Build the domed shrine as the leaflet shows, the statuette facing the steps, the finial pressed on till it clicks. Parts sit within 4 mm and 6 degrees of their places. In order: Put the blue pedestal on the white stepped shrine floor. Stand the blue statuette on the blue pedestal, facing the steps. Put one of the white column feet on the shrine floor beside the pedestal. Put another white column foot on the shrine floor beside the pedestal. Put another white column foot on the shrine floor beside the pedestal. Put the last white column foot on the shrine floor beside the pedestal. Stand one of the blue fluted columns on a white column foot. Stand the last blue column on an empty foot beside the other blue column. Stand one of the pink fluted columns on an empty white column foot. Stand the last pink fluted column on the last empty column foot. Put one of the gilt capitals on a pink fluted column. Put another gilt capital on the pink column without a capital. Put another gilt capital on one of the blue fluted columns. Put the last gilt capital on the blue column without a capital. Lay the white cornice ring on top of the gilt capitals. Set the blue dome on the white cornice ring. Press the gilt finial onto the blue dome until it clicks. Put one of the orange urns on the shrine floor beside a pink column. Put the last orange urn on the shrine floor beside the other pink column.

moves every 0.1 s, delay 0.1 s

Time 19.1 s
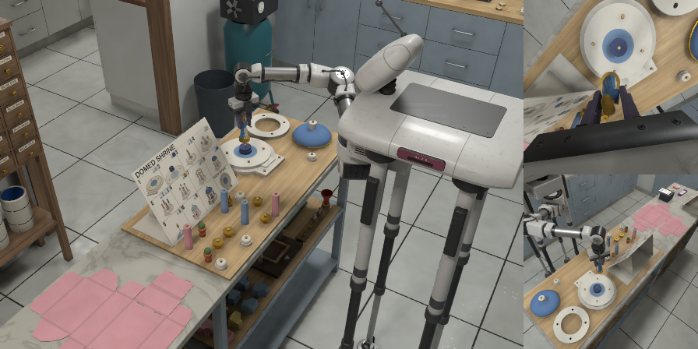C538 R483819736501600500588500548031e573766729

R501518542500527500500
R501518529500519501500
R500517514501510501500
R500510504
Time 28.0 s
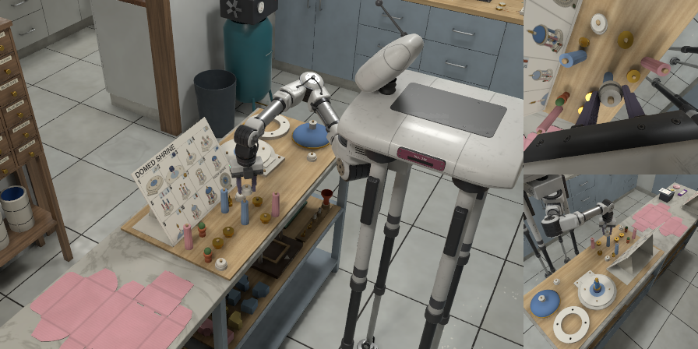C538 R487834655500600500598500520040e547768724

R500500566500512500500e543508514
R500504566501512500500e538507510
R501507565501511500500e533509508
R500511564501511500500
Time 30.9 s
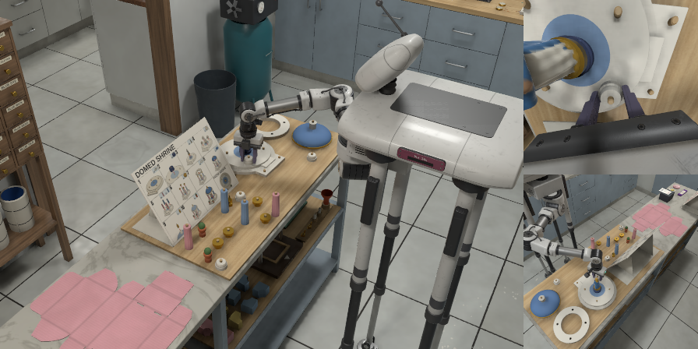C538 R487860732500600500596500473040e576788734

hold
hold
hold
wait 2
R499485498500498500500
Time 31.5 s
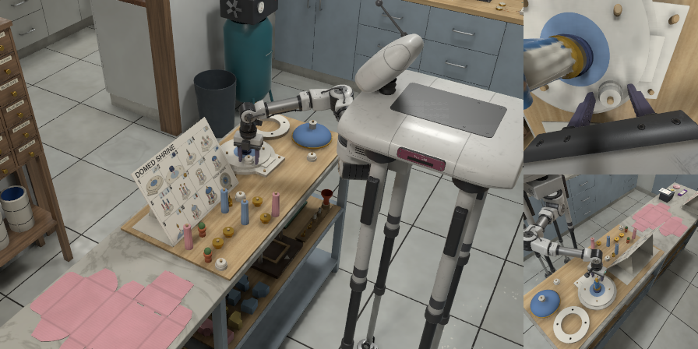C538 R487861732500600500596500473058e576788734

R499469493500496500500
R497460479500492500500e500484498
R495461463500489500500e494483497
R492468450500487500500
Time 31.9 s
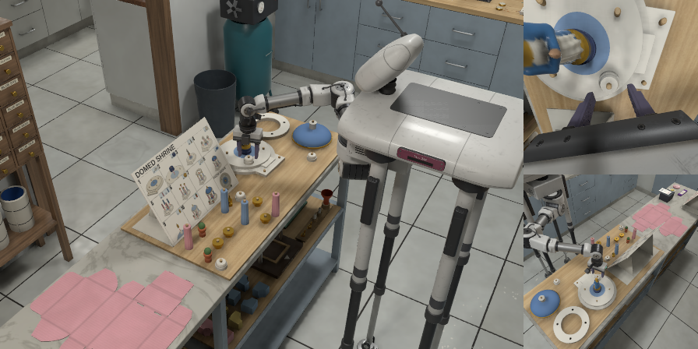C538 R486850728500600500598500479058e576783734

R491477443500487500500
R491484440500487500500
R491488439499488500500
R491491438499488499500
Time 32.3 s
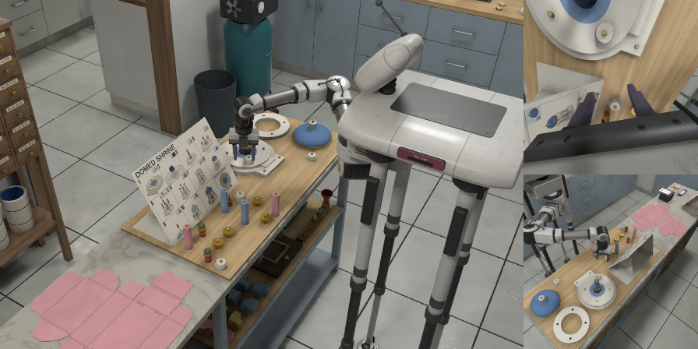C538 R483839705500600501600500498058e569776732

R491493438500487499500
R491495438500487500500e461497489
R490497438499487500500
R490500438499487500500
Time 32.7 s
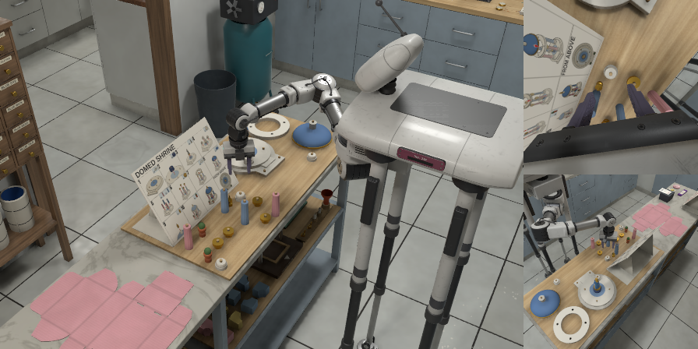C538 R479836678500600501599500516058e554773728

R490502438500488500500
R491504438500488500500
R490505438499487500500
R490508438499487500500e453506469
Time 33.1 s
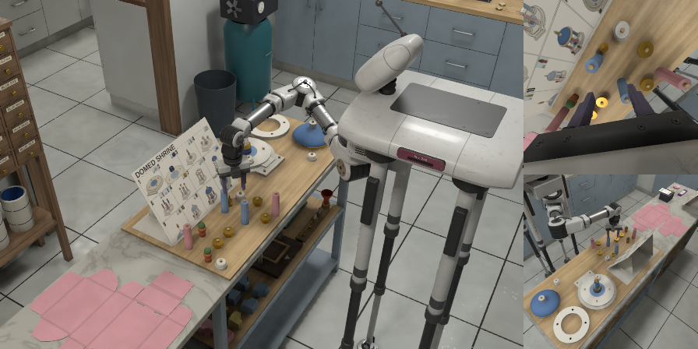C538 R475836652500600501594499534058e535772719

R490510438499488500500e454508466
R490512439500488501500e456508462
R491513439500487501500
R491514439499487500500
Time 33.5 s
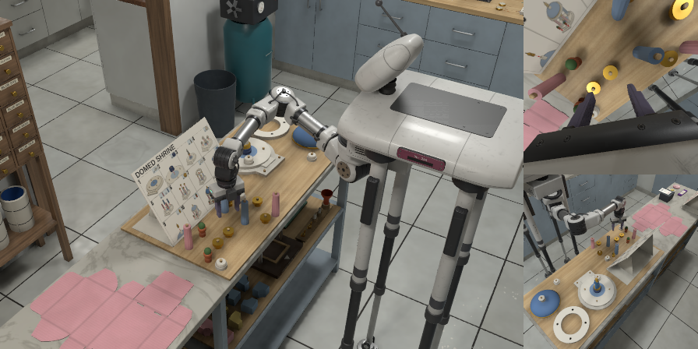C538 R471841626500600500586499551058e515774704

R490514441499488500500
R491515446499489501500
R493516455500490501500
R495516471500493500500
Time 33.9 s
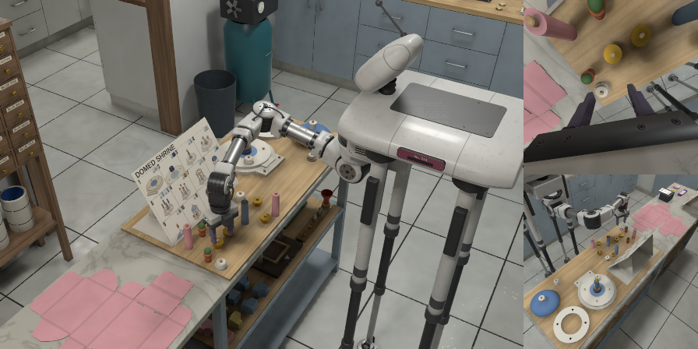C538 R467847601500600500576500565058e501778685

R498516486
R499510496499499501500
hold
hold
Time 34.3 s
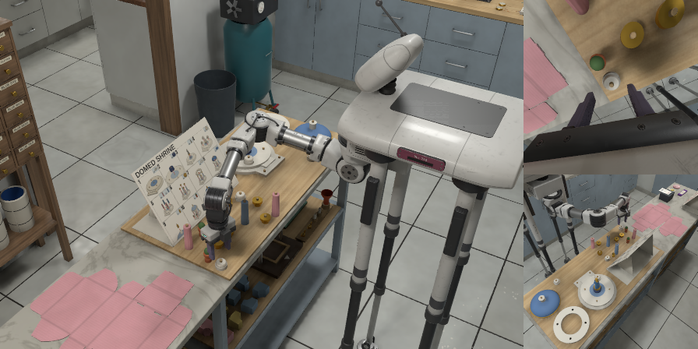C538 R466853592500600500571500570058e497782677

R500500500
hold
hold
R501513500
R501527500
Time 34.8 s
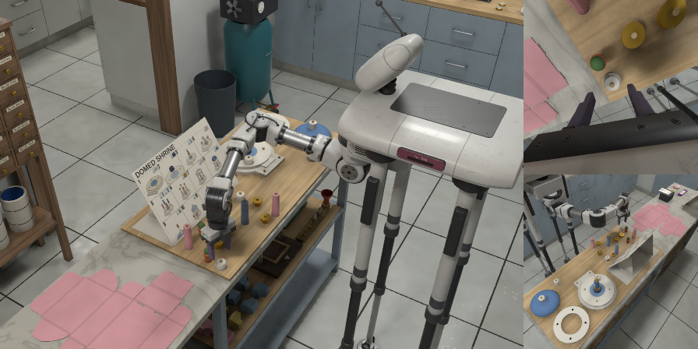C538 R466853592500600500571500570058e497782677

R501533500
R501531500500500500460
R501521500500500500460
R500510500500500500460
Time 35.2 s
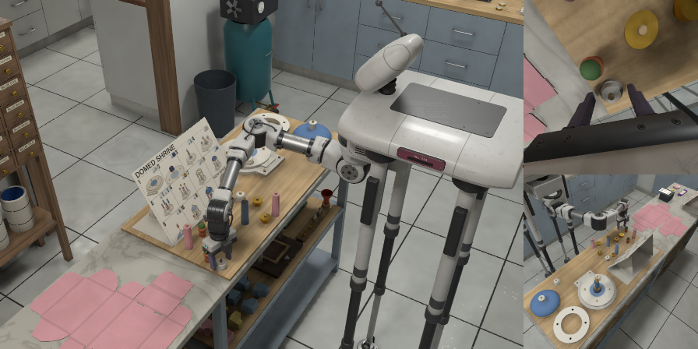C538 R467866592500600500571500570057e496788677

R500503501500500500460
R500501501500500500490
R500501500500501500490
R500501500500501500490
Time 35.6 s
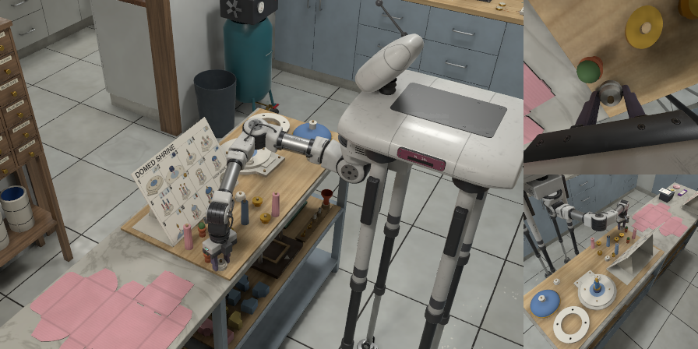C538 R467868592500600500571500570041e495789677

R500501500500500500500
hold
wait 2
R501488504500498500500
R502473511500496500500
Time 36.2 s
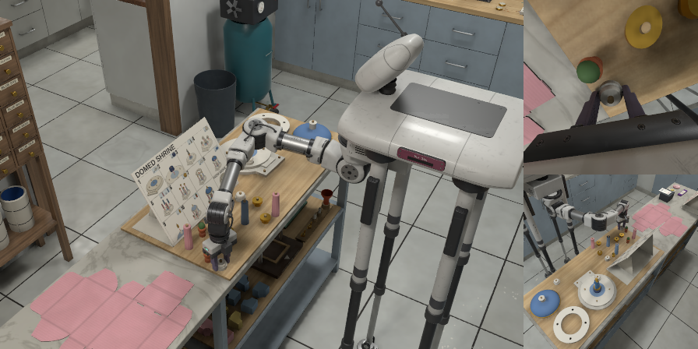C538 R467867593500600500571500570041e495789676

R505463526500494500500
R509461540500491500500e522482538
R511462549500490499500
R511465553500489499500
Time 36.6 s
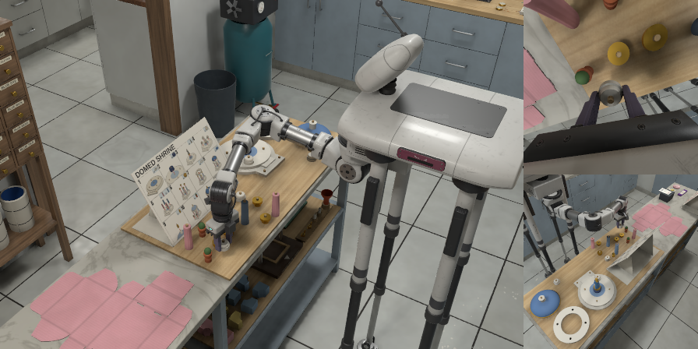C538 R469852605499600500564501577041e501782687

R512467554501489499500
R512468554501489500500
R512470555500489500500
R511471556500489499500
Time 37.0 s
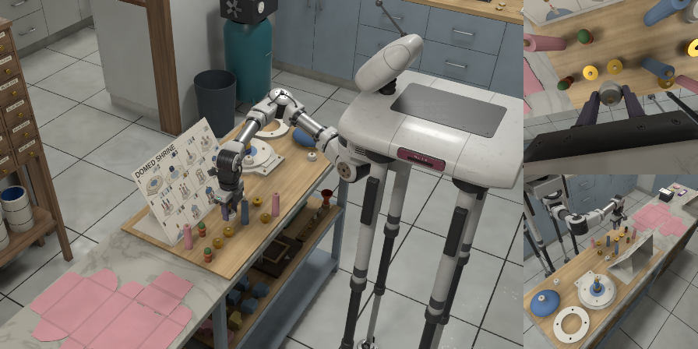C538 R474838628499600500551500586041e516775705

R510473557501489499500
R508476558501489500500e543501529
R506479560500490500500
R504482561500490499500
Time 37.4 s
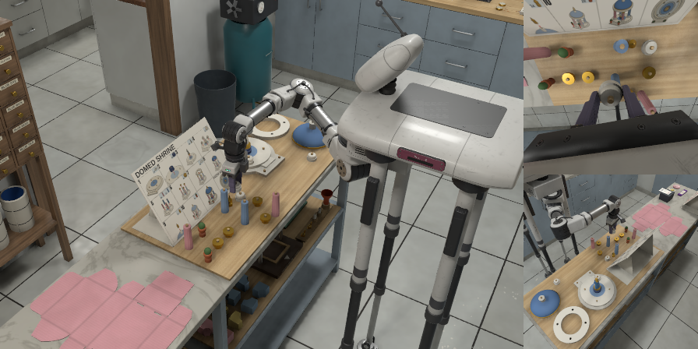C538 R478827652499600500536500593041e535773719

R501486561500489499500
R499490562501489500500
R496494563501489500500
R494498563500489500500
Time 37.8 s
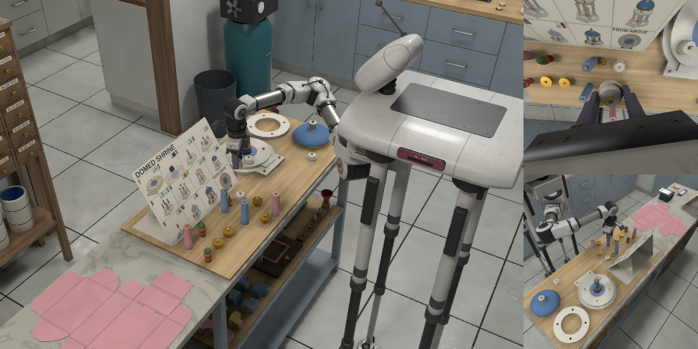C538 R478822678500600500521500598041e551776728

R492503563500490500500e520507507
R490506562501490500500e515497503
R487509562501489501500e510499502
R485512561500489501500e502507502
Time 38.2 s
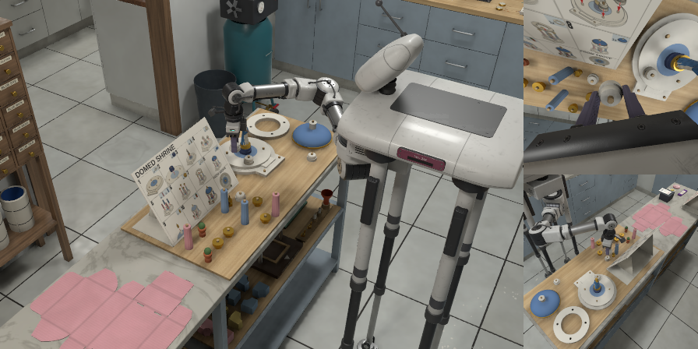C538 R474823705501600500506500600041e559778731

R485517560500489501500
R485520558501489500500
R485525557501489500500
R485529553501490501500
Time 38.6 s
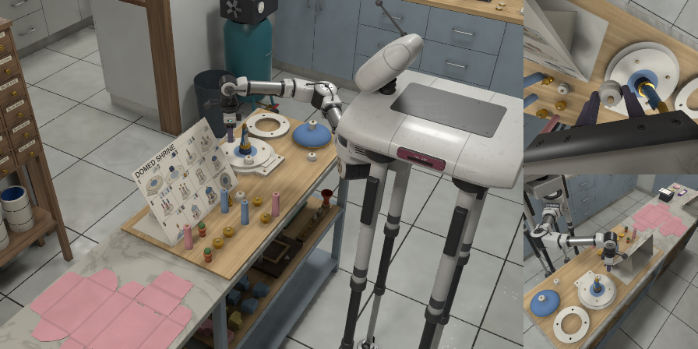C538 R468830730501600499490501599041e559782731

R488535543501491501500
R491537531501492501500
R494533516501494501500
R497526506501496501500
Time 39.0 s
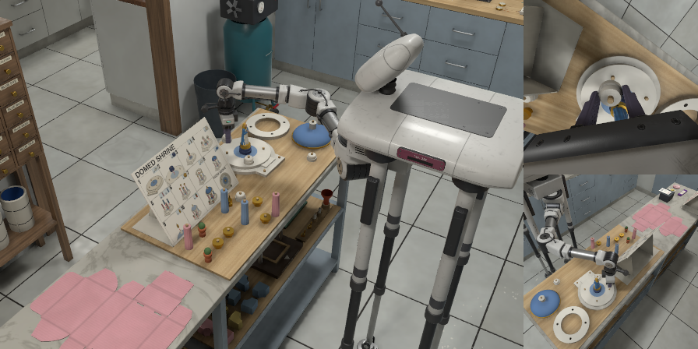C538 R464845747500600499477501597041e554790731

R499514500
hold
R499500499
R499500500
hold
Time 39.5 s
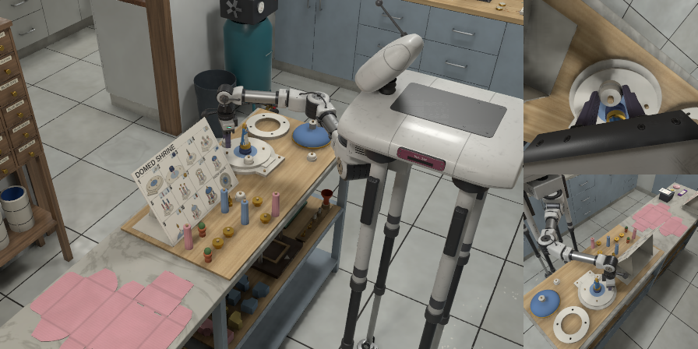C538 R464850747500600500475500597041e554793731

hold
hold
R500510500
R500521500
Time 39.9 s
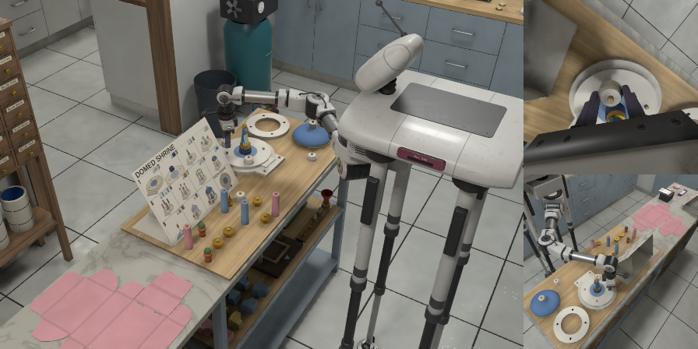C538 R464850747500600500475500597041e553793731

R500523500
R501517500
R500512500
R500510500
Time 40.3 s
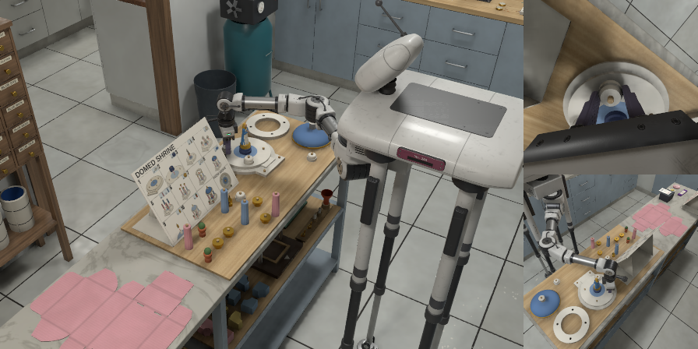C538 R464858747500600500475500597041e553797731

R499509501
hold
hold
R499502501500500500517
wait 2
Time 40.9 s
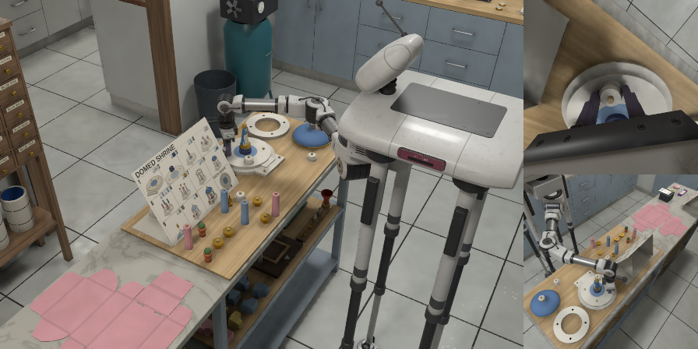C538 R464860747500600500475500597041e553798731

hold
hold
R500501500
hold
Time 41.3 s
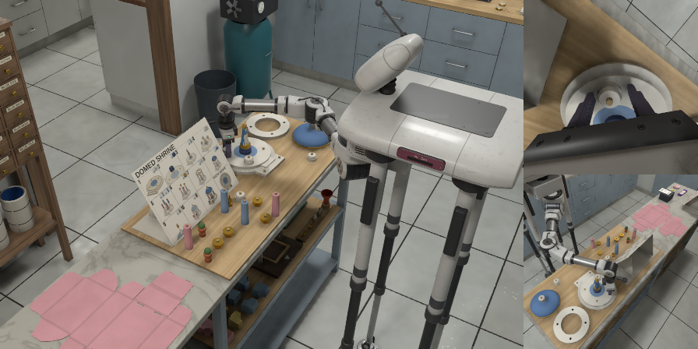C538 R464861747500600500475500597058e553799731

hold
hold
R500485499500501500500
R501468498500502500500
R505454495500503500500
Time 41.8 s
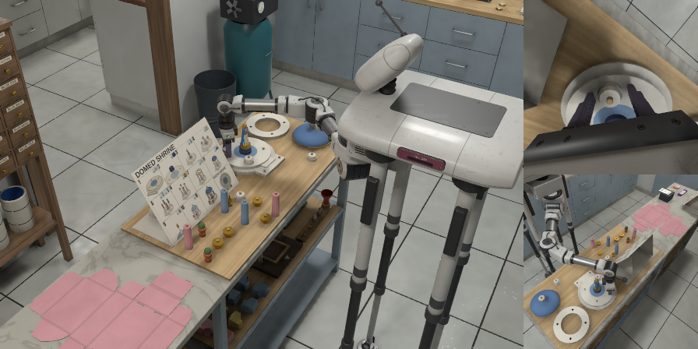C538 R464859747500600500476500597058e553798731

R511449489500504500500
R520456478500505500500
R528469467500505499500
R534486459500505499500
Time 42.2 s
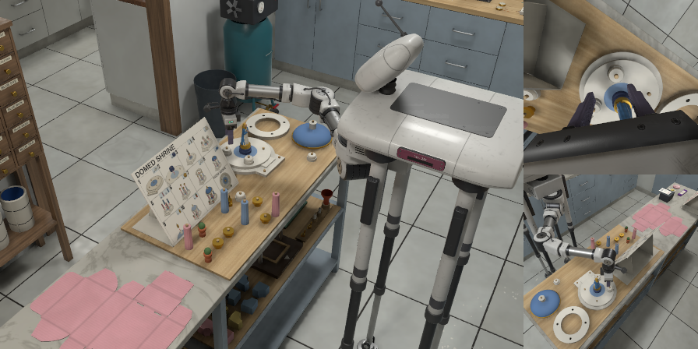C538 R468840742499600500481499598058e559788732

R535499454499505499500e535502505
R530508449499505499500e525504503
R522510444499505499500e515504502
R511510441499505500500
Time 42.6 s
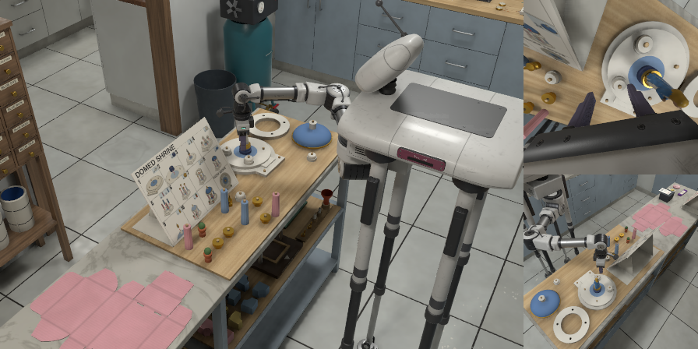C538 R482837724500600501488499599058e572786734

R501510440499505500500
R493512441499505499500
R488514443499505499500
R488519452500504500500
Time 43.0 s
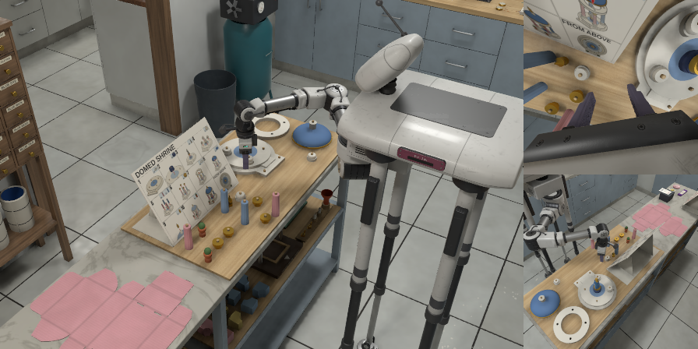C538 R484841699500600500496500600058e568786734

R491523463500503500500
R495524479499502500500
R498521492
R500512498
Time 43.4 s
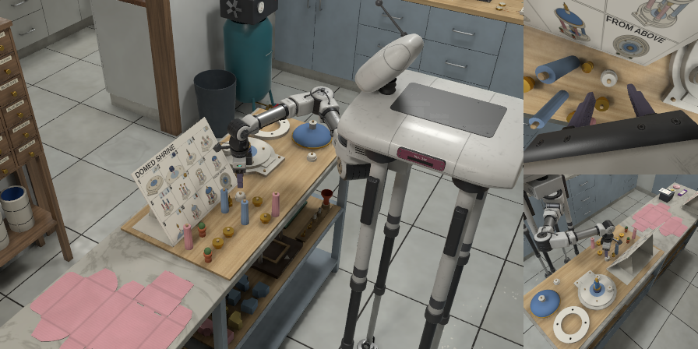C538 R480850683501600501501499600058e556789732

R500504500
hold
R500500500500501500500
hold
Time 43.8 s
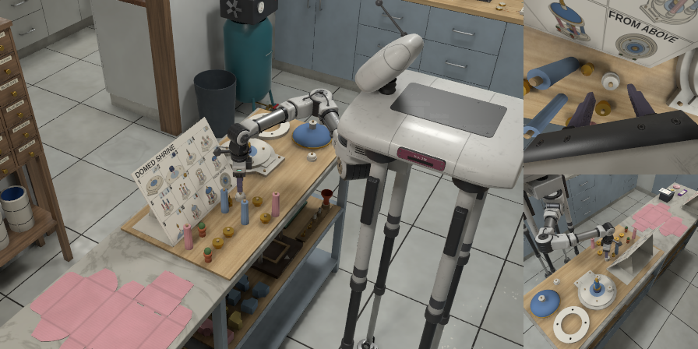C538 R480853683500600500501500600058e556790732

hold
R500513500
R500526500
R499533499
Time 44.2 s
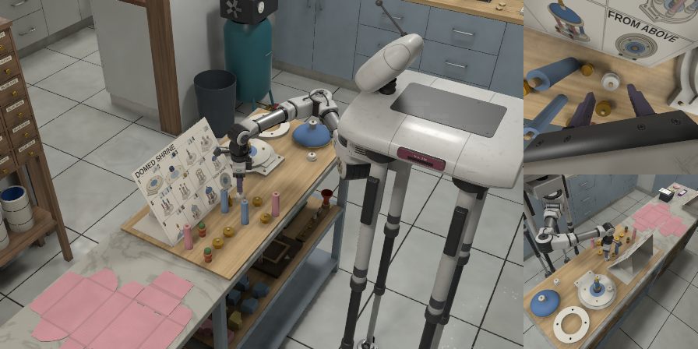C538 R480855683500600500501500600058e556791732

R499530499500500500460
R500521499500500501460
R500510500500500501460e501509500
R500503500500500500460
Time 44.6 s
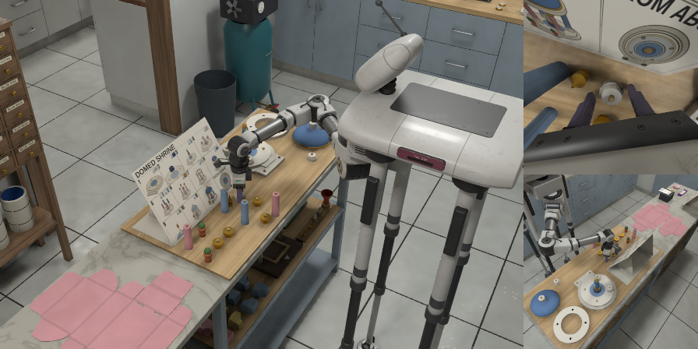C538 R480867682500600500501500600051e555797732

R500501500500500500490
R500501500500500500490
R500501500500500500490
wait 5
R501491504
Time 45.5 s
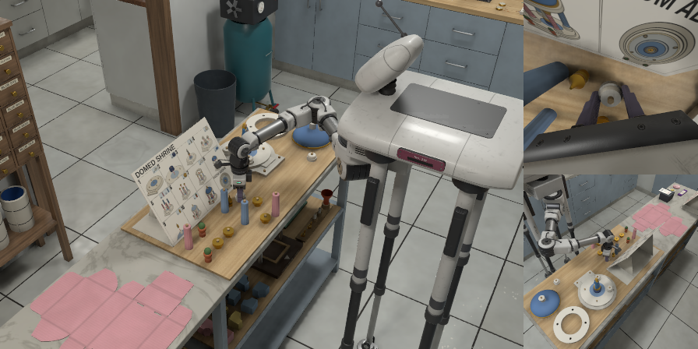C538 R480868682500600500501500600040e555798732

R504481511500501500500
R509475529500503500500
R515476546500505500500
R518479556500506500500
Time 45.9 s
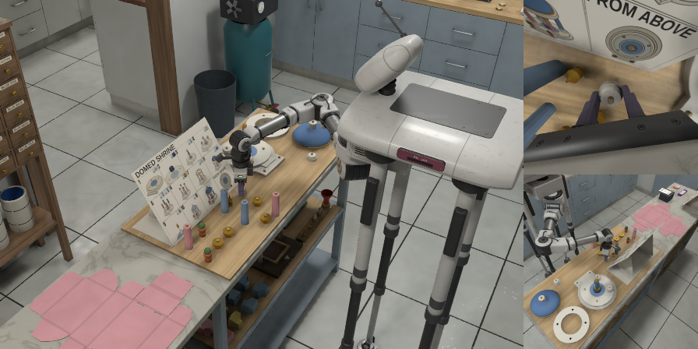C538 R481861688500600500503500600039e560795733

R518481558500506500500
R518483558500506499500
R518483558501506499500
R518483558501506500500e527494499
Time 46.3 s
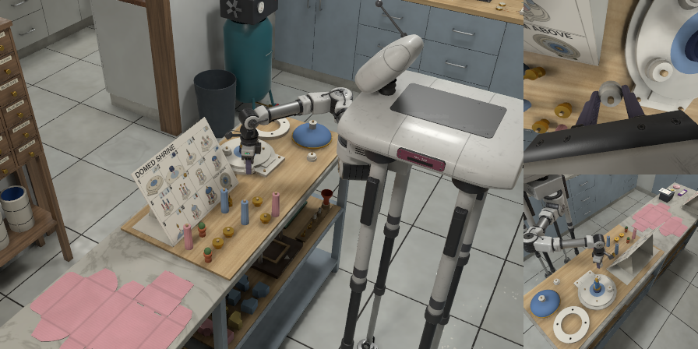C538 R489853712500600499512501599039e577790735

R518483558500506500500e525498499
R518484558500506500500
R518487557501505500500
R516495550501505500500
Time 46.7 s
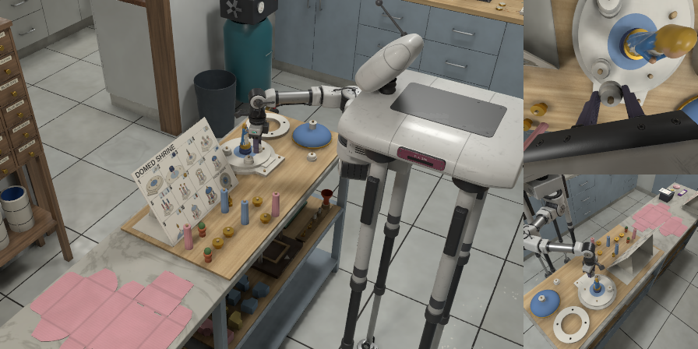C538 R496846737500600499521501598039e587788734

R513505541501504500500
R508514525501503500500
R503518510
R500513501
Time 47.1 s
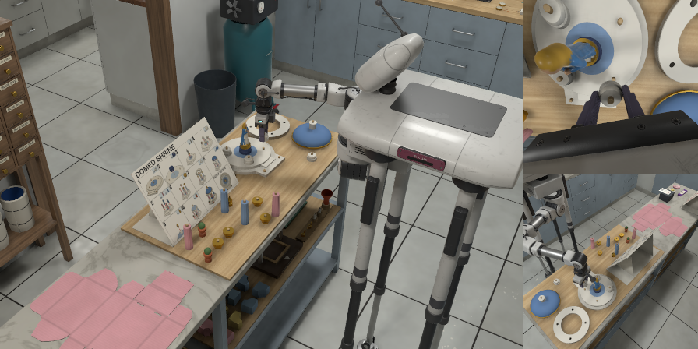C538 R502847754500600500526500596039e591789734

R499504500500500500500
hold
hold
hold
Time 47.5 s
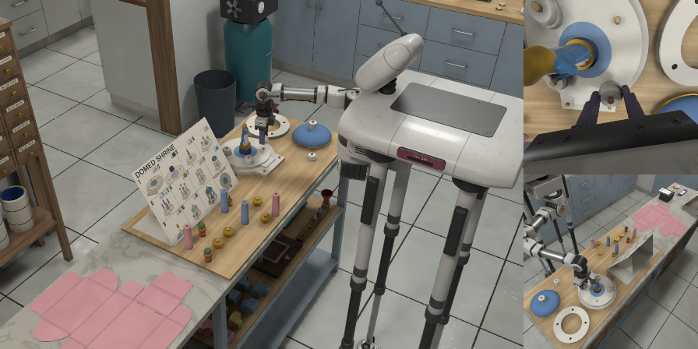C538 R502850755500600500527500596039e591791734

R500510501
R500519502
R499520502
R499516501
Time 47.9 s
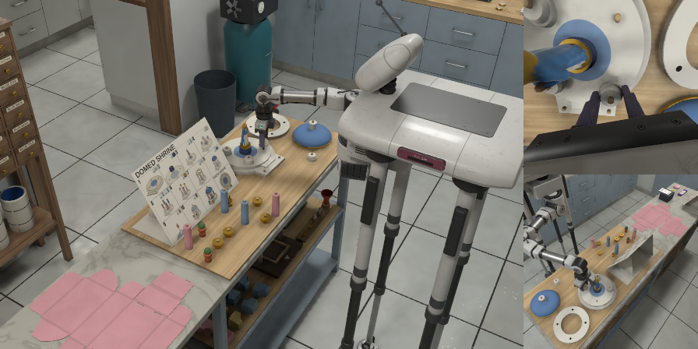C538 R502855755500600500527500596039e590793734

R500513500
R500510500
R500506500
hold
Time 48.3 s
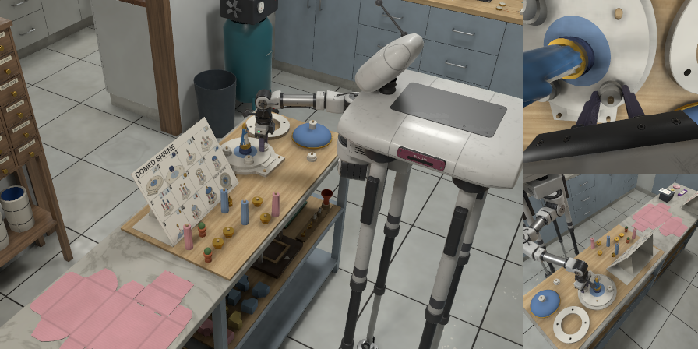C538 R502860755500600500527500596040e590795734

hold
R500501500500500500518
hold
hold
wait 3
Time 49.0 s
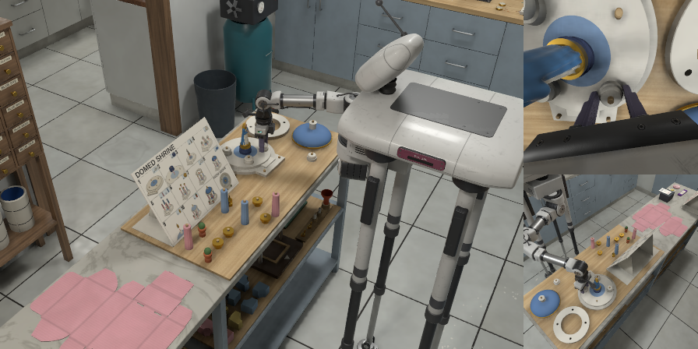C538 R502860755500600500527500596051e590796734

hold
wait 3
R503491500500498500500
R508482499500494500500
R523480496500485500500
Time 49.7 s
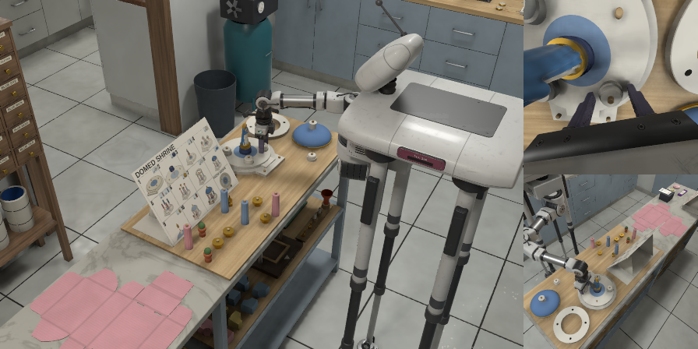C538 R502859755500600500526500597057e591795734

R538485494500477500500
R548490494500473500500
R549493493500472500500
R549494492499472500500
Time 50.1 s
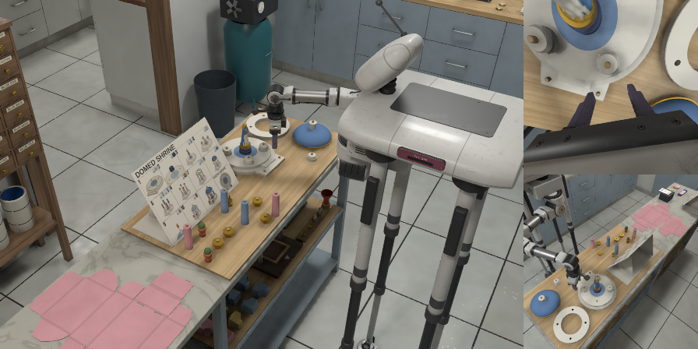C538 R516852753500600501497499600057e605791731

R549494492499472499500e543500481
R549493493500473499500e543501478
R548494493500473500500
R545498493499475500500
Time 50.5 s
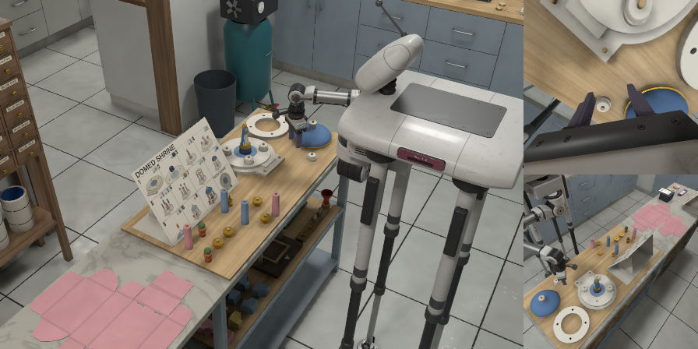C538 R537850750500600501457499590057e624791723

R539503494499478499500
R524509497500485499500
R510513499500493500500
R502510500
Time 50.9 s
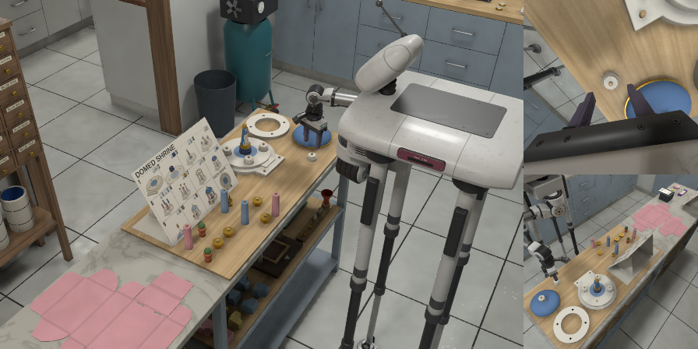C538 R553850748500600500432500573057e637792714

R500504500500499500500
hold
hold
hold
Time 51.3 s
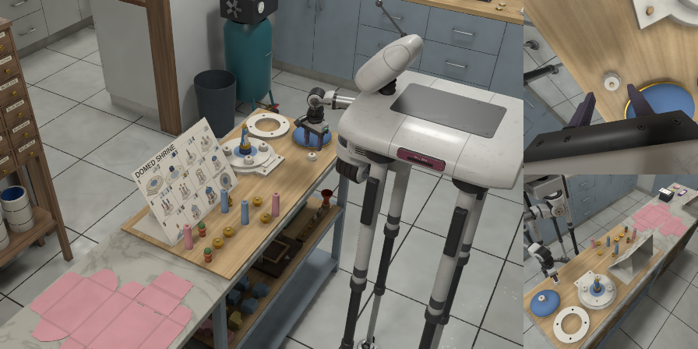C538 R553853748500600500430500571057e638794714

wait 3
R500513500
R500526501
R499533501
R499531501500500500460
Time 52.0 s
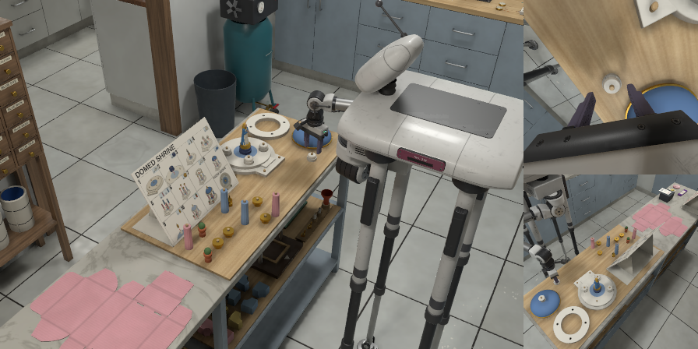C538 R553858748500600500430500571057e637796714

R500521500500501500460
R500510500500501500460
R500503500500500500500
hold
